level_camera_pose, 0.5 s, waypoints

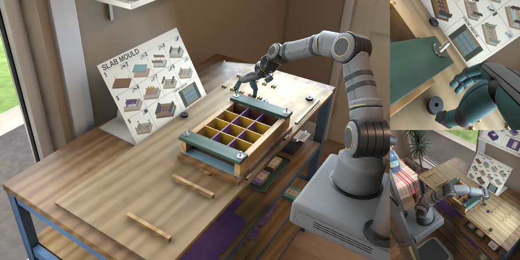R 189 813 1427, 0 100 0, -92 0 40, 43, tips 13 12 105, 20 68 105, 5 67 105. Base. Camera 879, 0 56 83, 100 1 0
R547703607500600500408500540043t500500500i500500500m500500500 B500500500

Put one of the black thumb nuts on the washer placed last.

R547707607500600500408500540040t500501500i500496500m500498500
